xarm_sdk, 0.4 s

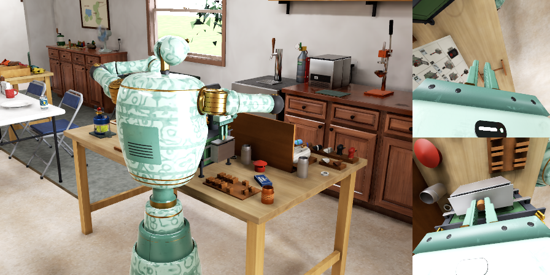R 376 -135 198, 0 0 -100, -97 25 0, 17. L 397 280 330, 0 0 -100, -57 82 -1, 14. Base. Camera -1538 -974 872, 85 42 -31, 44 -90 0
right.set_servo_cartesian([376.5, -134.6, 197.7, -179.8, 0.1, -104.2])
right.set_gripper_position(130)
left.set_servo_cartesian([397.4, 280.1, 330.0, -179.7, 0.0, -145.3])
left.set_gripper_position(106)
base.move(0.0, 0.0, 0.0)

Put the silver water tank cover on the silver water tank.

right.set_servo_cartesian([375.7, -135.0, 188.1, -179.8, 0.1, -104.2])
right.set_gripper_position(3)
left.set_servo_cartesian([397.3, 280.0, 330.1, -179.7, 0.0, -145.3])
base.move(0.2, 0.1, 0.0)
